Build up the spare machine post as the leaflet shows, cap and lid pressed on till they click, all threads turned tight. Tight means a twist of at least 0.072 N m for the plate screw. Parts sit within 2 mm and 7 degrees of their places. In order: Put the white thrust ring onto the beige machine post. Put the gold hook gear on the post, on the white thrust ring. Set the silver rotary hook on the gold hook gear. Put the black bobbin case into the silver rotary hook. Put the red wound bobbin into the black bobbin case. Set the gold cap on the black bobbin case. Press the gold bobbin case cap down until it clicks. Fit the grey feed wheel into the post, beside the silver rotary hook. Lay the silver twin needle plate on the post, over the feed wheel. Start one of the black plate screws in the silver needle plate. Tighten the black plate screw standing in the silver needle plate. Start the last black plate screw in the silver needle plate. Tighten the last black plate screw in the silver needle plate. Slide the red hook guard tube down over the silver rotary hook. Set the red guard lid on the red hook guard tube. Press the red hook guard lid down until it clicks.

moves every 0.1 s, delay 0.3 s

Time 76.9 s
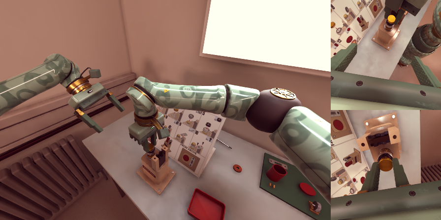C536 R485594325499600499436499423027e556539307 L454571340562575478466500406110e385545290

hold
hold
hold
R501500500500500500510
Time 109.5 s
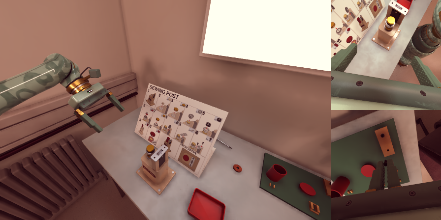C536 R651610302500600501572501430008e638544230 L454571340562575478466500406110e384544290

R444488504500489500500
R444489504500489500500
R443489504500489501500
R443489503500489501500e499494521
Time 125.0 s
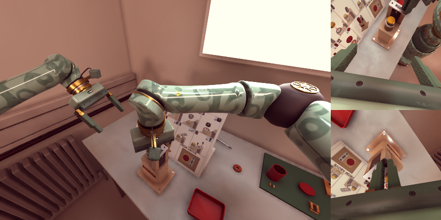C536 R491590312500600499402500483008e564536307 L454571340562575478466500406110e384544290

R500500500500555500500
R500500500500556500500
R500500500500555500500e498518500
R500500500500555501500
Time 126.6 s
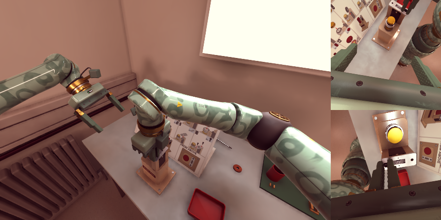C536 R491590312500600499559501581010e561553306 L454571340562575478466500406110e384544290

R500500499500458500500
R500499500500447500500
R500499500500445500500
R500499500500445500500
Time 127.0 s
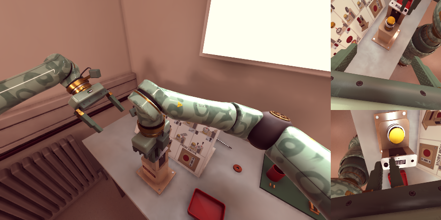C536 R491590312500600499541501591015e562551307 L454571340562575478466500406110e384544290

R500499499500445500500e502488500
R500499499500445500500
R500499500500445500500
R500500500500445500500
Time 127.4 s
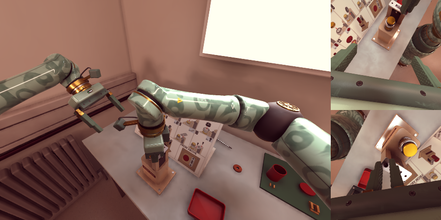C536 R491590312500600499465501594015e563544307 L454571340562575478466500406110e384544290

R500499500500445500500
R501499499500445500500
R501499499500445500500
R500499499500445500500e502490499
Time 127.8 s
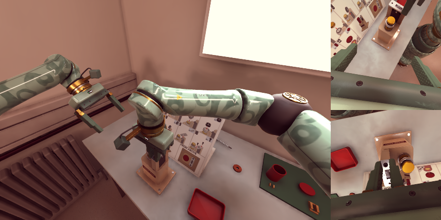C536 R491590312500600499409500541015e563539307 L454572340562575478466500406110e385544290

R500499500500445500500
R500500500500445500500
R500499500500445500500
R500499499500445500500
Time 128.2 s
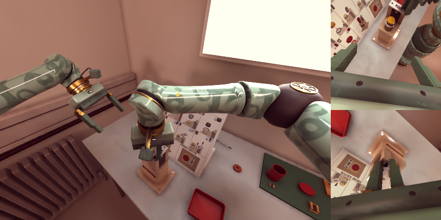C536 R491590312500600499407500464015e564534307 L454572340562575478466500406110e385544290

R500499499500445500500
R500500499500445500500e500494499
R500499499500445500500
R500499499500445500500
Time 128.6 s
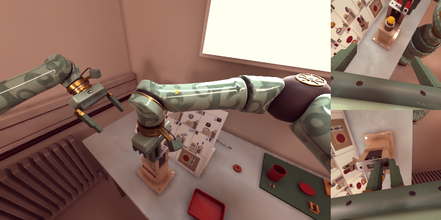C536 R491590312500600499460499408015e563529306 L454572340562575478466500406110e385544290

R500499500500445500500
R500500500500445500500
R500500500500445500500
R500499500500445500500
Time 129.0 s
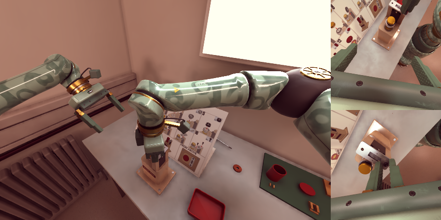C536 R491590312500600499528499404015e563526306 L454572340562575478466500406110e385544290

R500499499500445500500
R500499499500445500500e500496499
R501500499500445500500
R501500500500445500500
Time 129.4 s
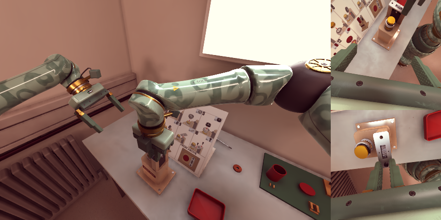C536 R491590312500600499592500461015e562522305 L454572340562575478466500406110e385544290

R500499500501449500500
R500499499501467500500
R500499499500487499500
hold
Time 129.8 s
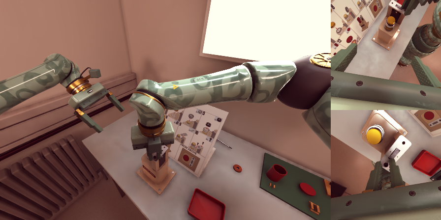C536 R491590312499600499593501537015e562520304 L454571340562575478466500406110e384544290

R500500500500500500500
R500500499
hold
hold
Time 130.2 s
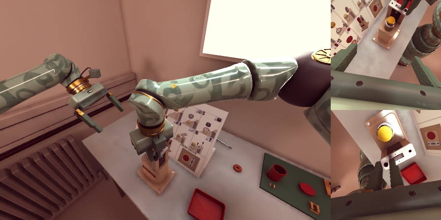C536 R491590312500600499583500555015e562520304 L454571340562575478466500406110e384544290

hold
R500499500500500500485
hold
hold
R500500499
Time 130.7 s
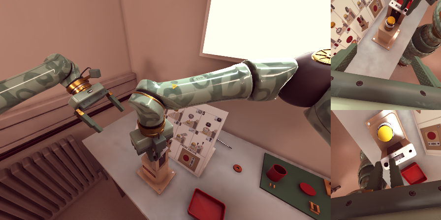C536 R491590312500600499583501555015e562520304 L454571340562575478466500406110e384544290

R500500499500512500500
R500500499500533500500
R500500499500549500500
R500500499500554501500
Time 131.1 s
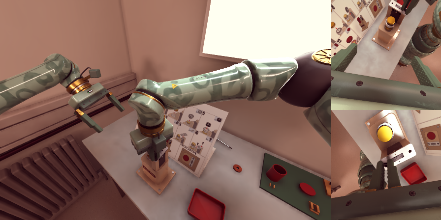C536 R491590312500600499583501555008e562520304 L454571340562575478466500406110e384544290

R500500499500555501500e503508502
R500500499500555501500
R500500499500555500500
R500500499500555501500
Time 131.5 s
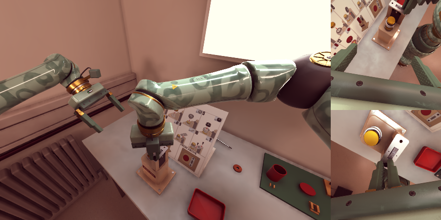C536 R491590312500600500599500489008e562522304 L454571340562575478466500406110e384544290

R499500499500555501500
R499500499500555501500
R499500499500555500500e502510502
R499500499500555501500
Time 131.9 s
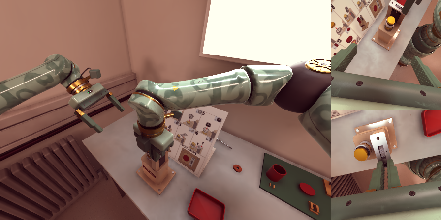C536 R491590312500600500562500422008e563525305 L454572340562575478466500406110e385544290

R499500499500555501500
R499500499500555501500
R499500500500555501500
R499500500500555501500
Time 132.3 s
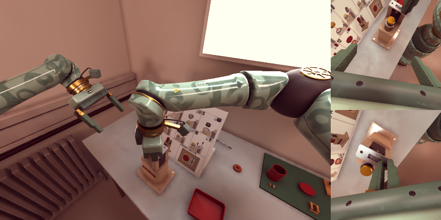C536 R491590312500600500488500401008e563528306 L454572340562575478466500406110e384544290

R499500500500555501500
R499500500500555500500e500514502
R500500500500555500500
R500500500500555501500
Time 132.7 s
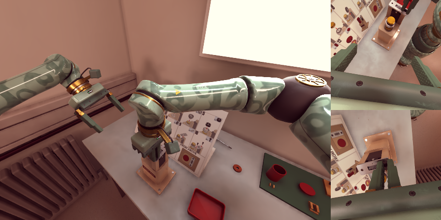C536 R491590312500600500428500431008e564531306 L454571340562575478466500406110e384544290

R500500500500555501500
R500500500500555500500
R500500500500556500500
R500500500500556500500
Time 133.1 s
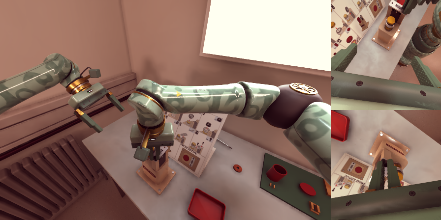C536 R491590312500600499401500512008e564537307 L454571340562575478466500406110e384544290

R500500500500555500500
R500500500500555500500e498517499
R500500499500555500500
R500500499500555501500
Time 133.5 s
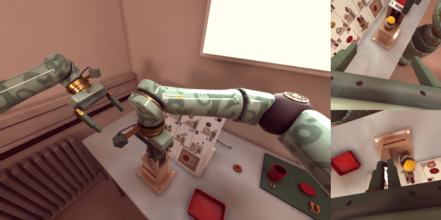C536 R491590312500600499439501580008e563542307 L454571340562575478466500406110e384544290

R500500499500555501500
R500500499500555500500
R500500499500543500500
R500500499500522500500
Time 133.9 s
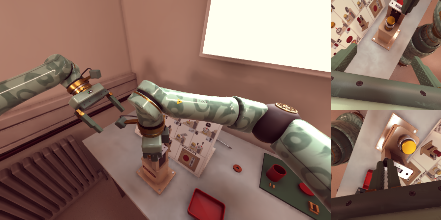C536 R491590312500600500514500599008e562550307 L454572340562575478466500406110e385544290

hold
hold
hold
hold
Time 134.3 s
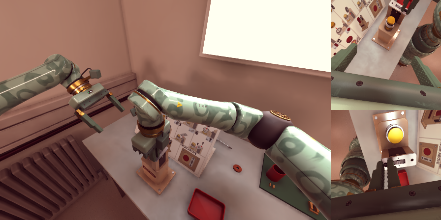C536 R491590313500600500559500581008e561552307 L454572340562575478466500406110e385544290

R500500499500500500510
R500500499500500500507
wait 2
R501499499500488500500
R500499499500467500500
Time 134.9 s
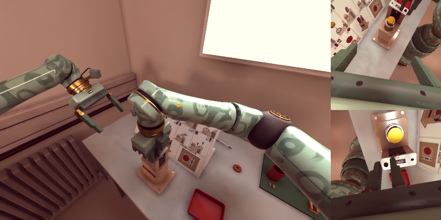C536 R491590312500600500559500581016e561552307 L454572340562575478466500406110e385544290

R500499500500452500500
R500499500500446500500
R501499500500445500500e503488501
R501500500500445500500
